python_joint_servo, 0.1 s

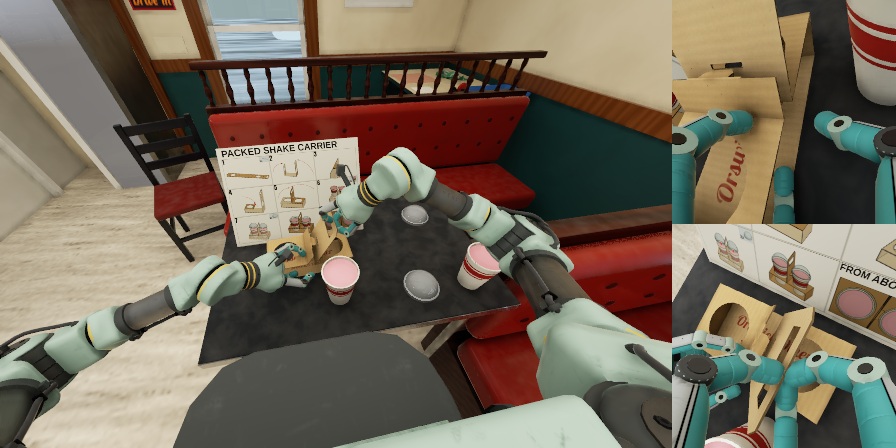R joints 63 37 -56 114 -140 93 -48, 532 -76 143, 35 49 -80, 5 -86 -50, 0, tips 0 -9 132, 6 5 132, -5 5 132. L joints 47 42 -69 122 -150 53 -80, 470 20 41, 41 -69 -60, -82 -56 8, 57, tips 0 36 146, 32 -18 146, -31 -18 147. Torso joints 349. Base. Camera 105 -14 566, 70 -12 -71, -17 -99 0
right.servo_j([1.101, 0.646, -0.969, 1.988, -2.437, 1.625, -0.845])
right.gripper.move(0.000)
right.move_thumb(0.000, -0.009, 0.132)
right.move_index(0.006, 0.005, 0.132)
right.move_middle(-0.005, 0.005, 0.132)
left.servo_j([0.824, 0.729, -1.208, 2.129, -2.624, 0.932, -1.393])
left.gripper.move(0.057)
left.move_thumb(0.000, 0.036, 0.146)
left.move_index(0.032, -0.018, 0.146)
left.move_middle(-0.031, -0.018, 0.147)
torso.move(0.349)
base.move(0.000, 0.000, 0.000)

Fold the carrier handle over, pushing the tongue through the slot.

right.servo_j([1.099, 0.641, -0.970, 1.984, -2.439, 1.623, -0.843])
right.gripper.move(0.023)
right.move_thumb(0.000, 0.013, 0.112)
right.move_index(-0.020, -0.012, 0.100)
right.move_middle(0.020, -0.012, 0.100)
left.servo_j([0.810, 0.730, -1.206, 2.119, -2.614, 0.914, -1.392])
left.gripper.move(0.066)
left.move_thumb(0.000, 0.037, 0.146)
left.move_index(0.032, -0.018, 0.147)
left.move_middle(-0.044, -0.021, 0.147)
